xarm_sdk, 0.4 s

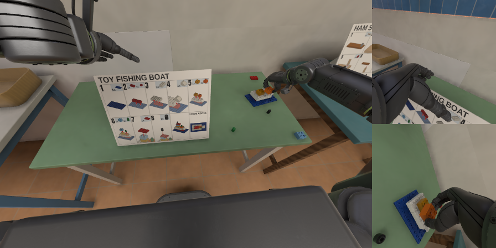R 579 -480 108, 14 -33 -93, 91 41 -1, 26, tips 13 21 104, 20 59 105, 6 59 105, -9 35 47, -18 35 42. L 477 125 363, 53 -51 -67, -69 -73 1, 81, tips 13 10 103, 18 -89 104, 3 -89 105, -11 -90 102, -24 -88 86. Base. Camera 122 -7 534, 56 -5 -83, -10 -100 0
right.set_servo_cartesian([579.2, -480.4, 107.7, -179.7, 20.9, 114.0])
right.set_gripper_position(271)
right.move_thumb(12.9, 20.7, 104.3)
right.move_index(19.5, 59.1, 105.1)
right.move_middle(5.8, 58.8, 105.3)
right.move_ring(-8.8, 35.4, 47.0)
right.move_little(-18.4, 35.0, 42.5)
left.set_servo_cartesian([477.2, 124.8, 363.4, 179.2, -47.7, -42.7])
left.set_gripper_position(850)
left.move_thumb(12.6, 10.3, 103.3)
left.move_index(17.7, -89.0, 104.3)
left.move_middle(3.3, -89.5, 105.3)
left.move_ring(-10.5, -90.1, 102.1)
left.move_little(-23.7, -87.9, 85.7)
base.move(0.0, 0.0, 0.0)

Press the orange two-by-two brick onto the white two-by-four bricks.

right.set_servo_cartesian([626.7, -513.1, 95.7, -179.7, 21.9, 103.2])
right.set_gripper_position(116)
right.move_thumb(15.6, 49.9, 92.2)
right.move_index(17.9, 44.6, 100.9)
right.move_middle(4.8, 42.0, 98.4)
right.move_ring(-8.6, 35.1, 47.1)
right.move_little(-18.1, 35.1, 42.3)
left.set_servo_cartesian([477.2, 124.8, 363.5, 179.2, -47.8, -42.7])
